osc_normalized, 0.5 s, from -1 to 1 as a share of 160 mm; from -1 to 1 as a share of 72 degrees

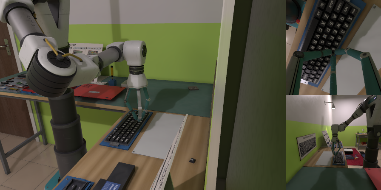R 397 -34 44, 1 0 -100, 99 -13 1, 9, tips 0 -11 199, 9 5 199, -9 5 199. Base. Camera 628 -825 474, -24 90 -37, 97 25 -3

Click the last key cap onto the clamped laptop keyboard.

[0.597, -0.467, 0.008, -0.024, -0.025, 0.703, 0.86, 0.000, 0.000, 0.000, 0.000, 0.000, 0.000, 0.000, 0.000, 0.000, 0.000, 0.000, 0.000]
